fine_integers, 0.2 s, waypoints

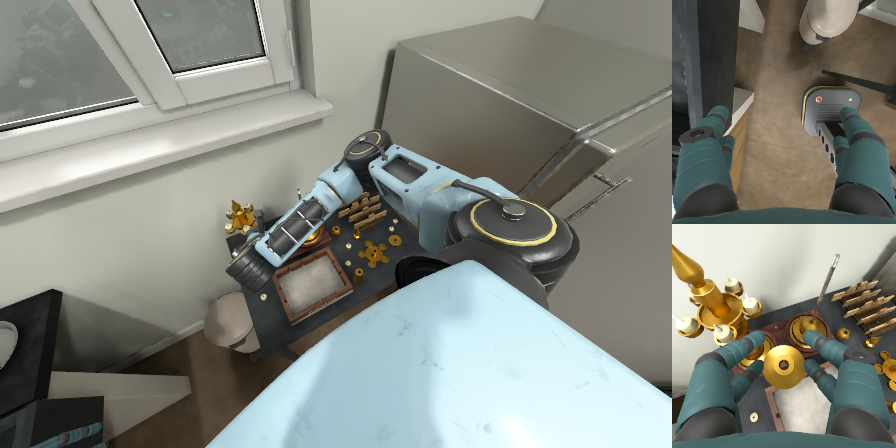R 472 -148 238, 62 -44 -65, -58 -82 0, 38, tips 18 -27 131, 19 27 131, -19 30 131, -19 -30 131. L 339 394 209, 0 0 -100, 0 -100 0, 112, tips 19 66 131, 19 -66 131, -19 -66 131, -19 66 131. Base. Head -43 55. Camera 106 -48 765, 42 -39 -82, -68 -73 0
47198,-14808,23828,25164,-8034,11647,3817,1849,-2706,13114,1857,2732,13098,-1857,2973,13135,-1857,-2988,13134,33887,39391,20942,31388,2,-37,11170,1857,6612,13103,1857,-6615,13100,-1857,-6615,13100,-1857,6615,13100,0,0,0,-7484,9571

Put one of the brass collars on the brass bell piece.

49915,-19850,27478,24727,-8612,11554,3849,1850,-2725,13118,1857,2776,13127,-1857,1574,12834,-1857,-1540,12834,33859,39421,20944,31405,0,-17,11170,1857,6612,13103,1857,-6615,13100,-1857,-6615,13100,-1857,6615,13100,-4,-6,-1,-7431,9589
